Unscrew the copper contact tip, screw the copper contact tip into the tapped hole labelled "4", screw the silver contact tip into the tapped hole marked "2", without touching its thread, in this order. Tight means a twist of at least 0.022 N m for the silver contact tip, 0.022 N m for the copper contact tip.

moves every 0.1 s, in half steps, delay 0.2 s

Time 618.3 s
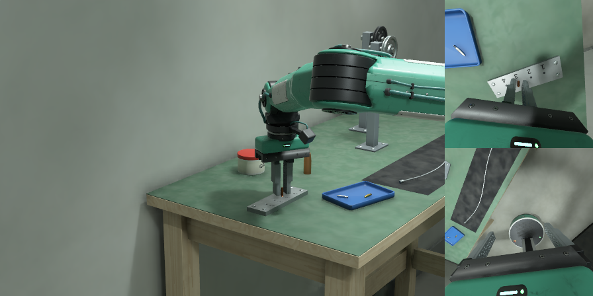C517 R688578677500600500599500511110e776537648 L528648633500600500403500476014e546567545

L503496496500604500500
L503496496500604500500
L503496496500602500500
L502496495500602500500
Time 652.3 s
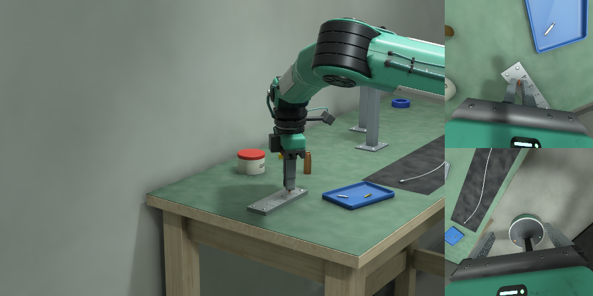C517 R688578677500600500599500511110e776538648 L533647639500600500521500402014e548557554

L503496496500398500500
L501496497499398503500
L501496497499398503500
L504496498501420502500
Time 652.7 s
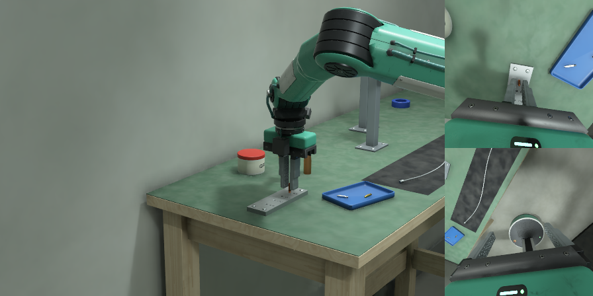C517 R688578677500600500599500511110e776538648 L533647639500600500584500445014e549553556

L504498498500450500500
L503498496500474500500
hold
hold
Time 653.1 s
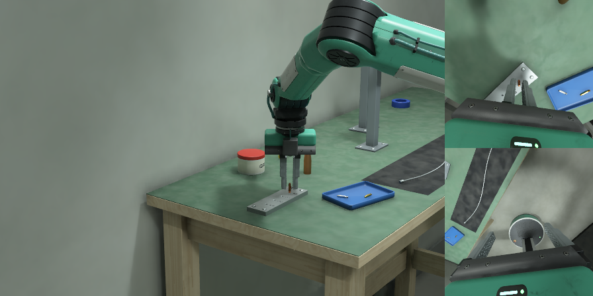C517 R688578677500600500599500511110e776538648 L533647639500600499600500494014e551549559

L502496499500500500495
hold
L501496497500502500497
hold
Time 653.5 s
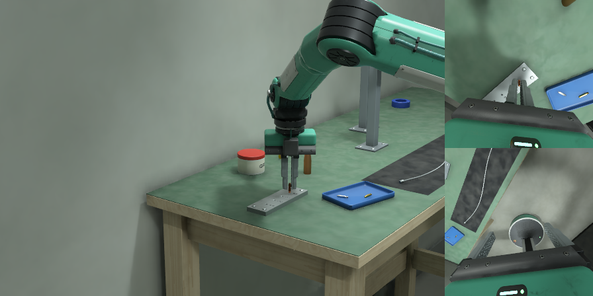C517 R688578677500600500599500511110e776538648 L533647639500600499600500496008e551548559

L501498497501500502500
hold
L501498497500500500497
hold
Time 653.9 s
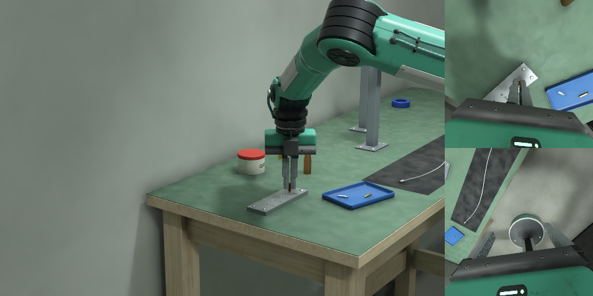C517 R688578677500600500599500511110e776538648 L533647639500600500600500496004e551548559

hold
L501498497501536502504
L501498497500574500500e494518496
L501498497500592500500
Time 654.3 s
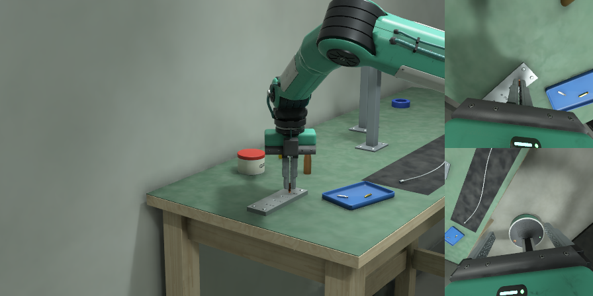C517 R688578677500600500599500511110e776538648 L533647639500600500600500492004e551549559

L501498497502598499500
L501496497502602499500
L501496497500602500500e495518498
L501496497500604500500
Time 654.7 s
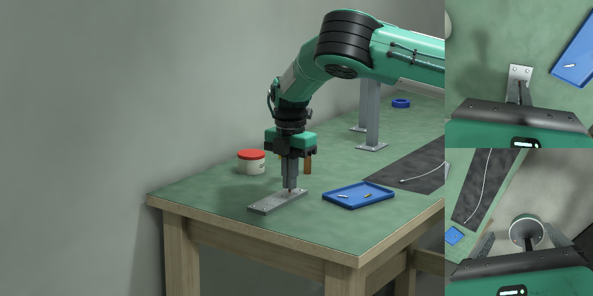C517 R688578677500600500599500511110e776538648 L533647639500600500570500429004e549553556

L501496497500602500500
L501496497500602500500
L501496497500602500500
L501496497500604500500
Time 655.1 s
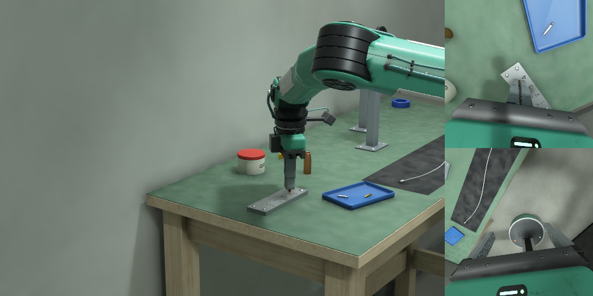C517 R688578677500600500599500511110e776538648 L533647639500600500500500400004e548558553

L501496497499604498500
L501496497499604498500
L501496497500602500500
L501496497501602502500
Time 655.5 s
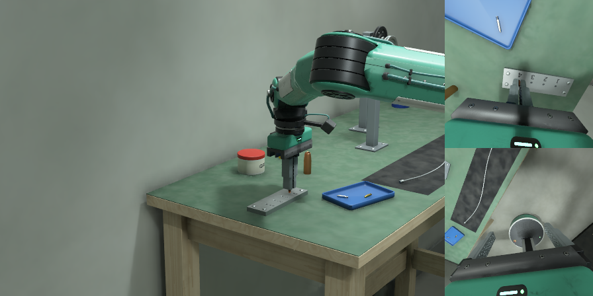C517 R688578677500600500599500511110e776538648 L533647639500600500429500430004e547561552

L501496497500604500500
L501496497500604500500
L501496497500602500500
L501496497500602500500
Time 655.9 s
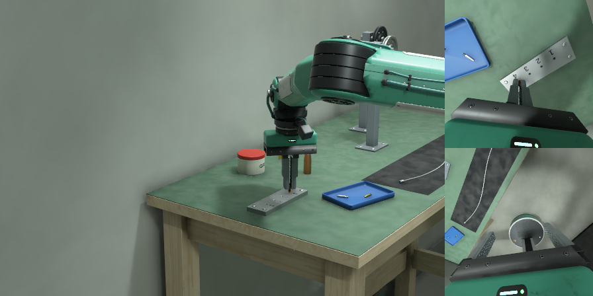C517 R688578677500600500599500511110e776538648 L533647639500600500400500501004e546564551

L501496497500602500500
L501496497500602500500
L501496497500602500500
L501496497500602500500
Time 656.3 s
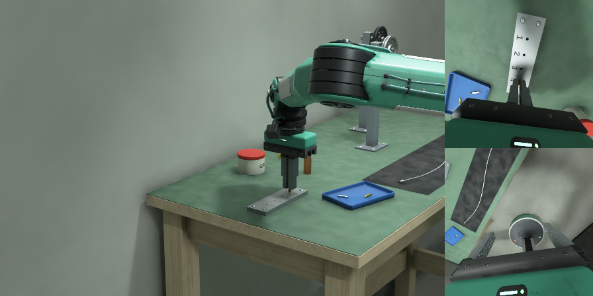C517 R688578677500600500599500511110e776538648 L533647639500600500429500571004e546565551

L501496497500604500500
L501496497500604500500
L501496497502602499500
L501496497502602499500
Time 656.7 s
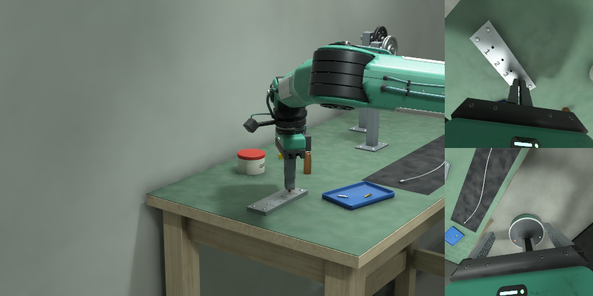C517 R688578677500600500599500511110e776538648 L533647639500600499500501600004e546566551

L501496497501602502500
L501496497501602502500
L501496497500598500500
L501496497500574500500
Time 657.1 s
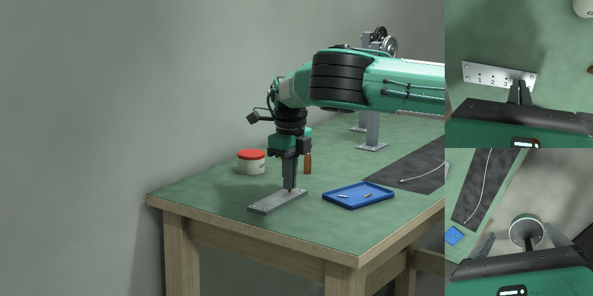C517 R688578677500600500599500511110e776538648 L533647639500600500570500571004e546567550

L501496497500546500500
L501496497500522500500
hold
hold
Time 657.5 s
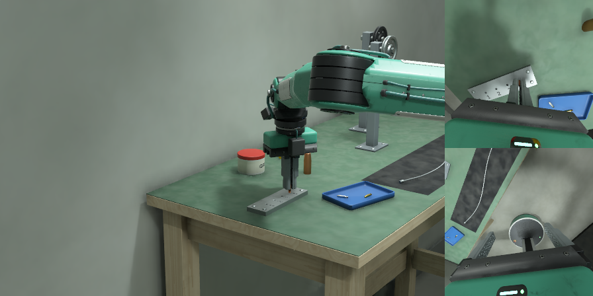C517 R688578677500600500599500511110e776538648 L533647639500600500595500530004e546568550

L501496497500500500510
hold
hold
hold
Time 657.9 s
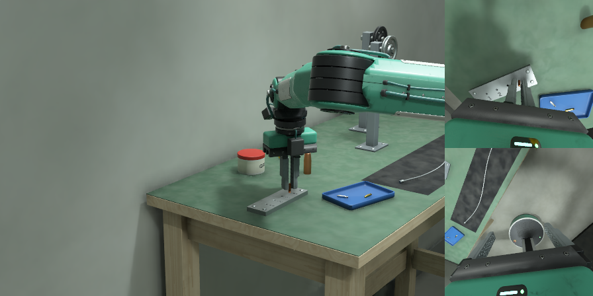C517 R688578677500600500599500511110e776538648 L533647639500600500596500528014e546568550

L504496498500492500500
L504496498501462502500
L503496496499430503500
L503496496500410500500
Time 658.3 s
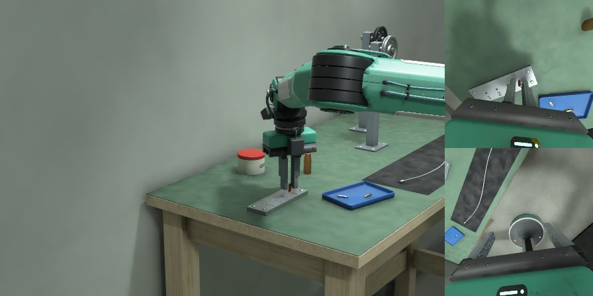C517 R688578677500600500599500511110e776538648 L533647639500600500594500534014e546568550

L502496499500400500500
L502498499500398500500e502492508
L503498496499398503500
L503498496499398503500
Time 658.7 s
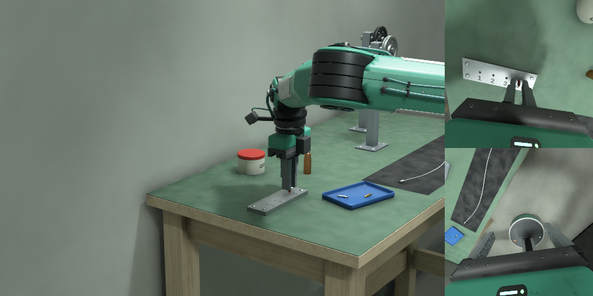C517 R688578677500600500599500511110e776538648 L533647640500600500550500587014e546567550

L502496499501398502500
L501496497500396500500
L502496495500396500500
L503496496501396502500
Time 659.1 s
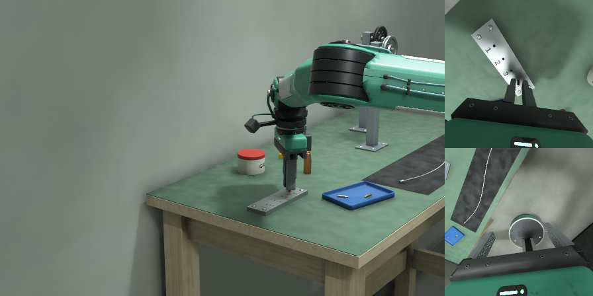C517 R688578677500600500599500511110e776538648 L533647640500600500475500597014e546566551

L504498498501398502500e502492508
L504498498500398500500
L503496496500398500500
L501496497500396500500
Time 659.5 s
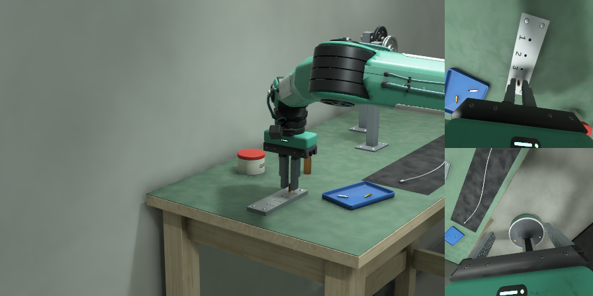C517 R688578677500600500599500511110e776538648 L533648639500600500414500551014e546565551

L501496497500396500500
L503496496498396501500
L503496496500398500500
L501498497501398502500
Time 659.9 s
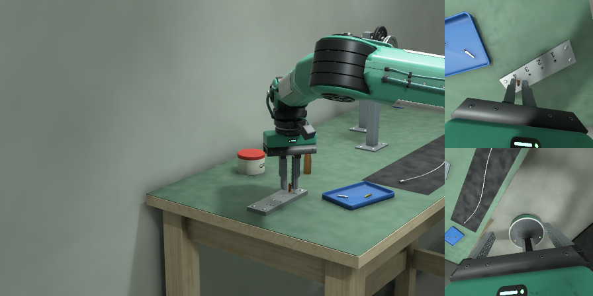C517 R688578677500600500599500511110e776538648 L533647639500600500403500474014e547563552

L501498497501396502500
L503496496500396500500
L504496498500398500500
L504496498501398502500
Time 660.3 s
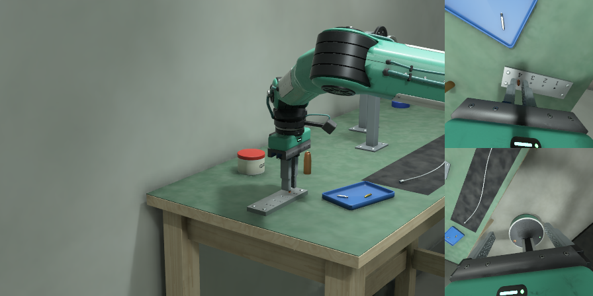C517 R688578677500600500599500511110e776538648 L533648639500600500450500413014e547560553

L503498496501398502500
L503496496500396500500
L501496497500396500500
L501498497500396500500
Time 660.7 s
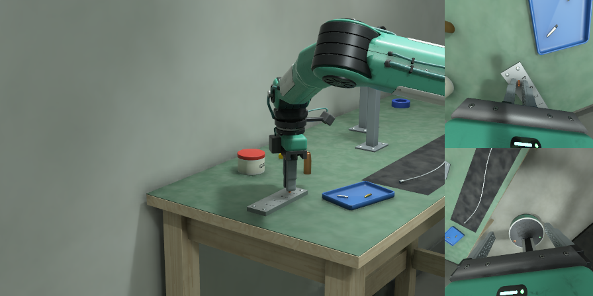C517 R688578677500600500599500511110e776538648 L533648639500600500526500403014e548557554

L503498496500396500500
L504496498499396503500
L503496496499404503500
L501496497501426502500
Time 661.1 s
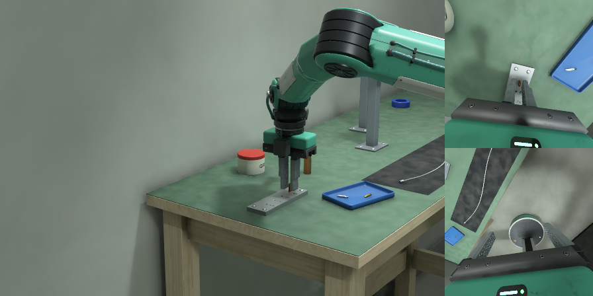C517 R688578677500600500599500511110e776538648 L533648639500600500587500450014e549553556

L501498497500454500500
L502498499500478500500
hold
L503496496
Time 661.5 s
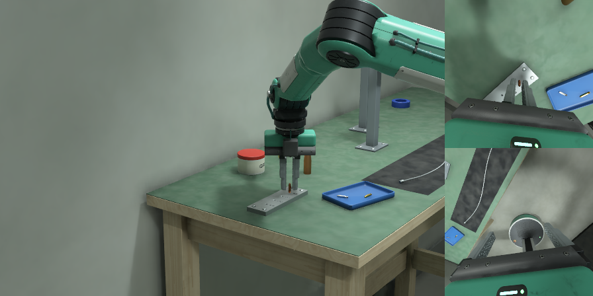C517 R688578677500600500599500511110e776538648 L533648639500600499600500497014e551549559

L503496496500500500495
hold
L501496497500500500497
hold
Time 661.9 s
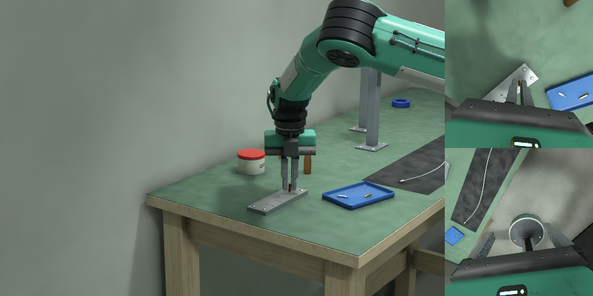C517 R688578677500600500599500511110e776538648 L533648639500600500600500498008e551549559

L501496497
hold
L501496497501500502497
hold
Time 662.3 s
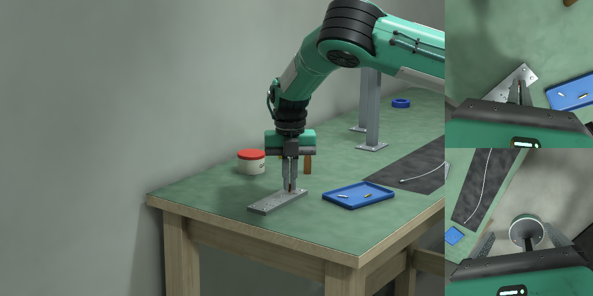C517 R688578677500600500599500511110e776538648 L533648639500600499600500498004e551549559

hold
L501496497500538500504
L501496497500574500500
L501496497500592500500
